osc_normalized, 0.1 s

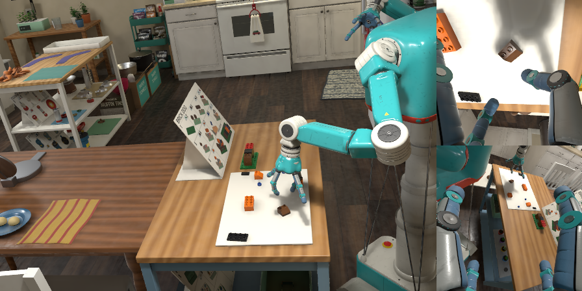R 326 -53 418, -31 82 -48, 94 20 -27, 126, tips 0 -73 123, 72 0 123, 0 72 123, -72 0 123. L 86 616 107, 5 21 -98, -12 -97 -21, 44, tips 0 29 123, 95 0 110, 0 -29 123, -97 0 108. Base. Camera -861 1404 912, 77 -46 -45, -57 -81 -14

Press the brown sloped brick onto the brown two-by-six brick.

[0.000, 0.000, 0.000, 0.000, 0.000, 0.000, -1.00, 0.000, 0.000, 0.000, 0.000, 0.000, 0.000, 0.000, 0.000, 0.000, 0.000, 0.000, 0.000, 0.039, -0.006, -0.095, -0.070, 0.073, 0.000, 0.31, 0.000, 0.000, 0.000, 0.000, 0.000, 0.000, 0.000, 0.000, 0.000, 0.000, 0.000, 0.000, 0.000, 0.000, 0.000]
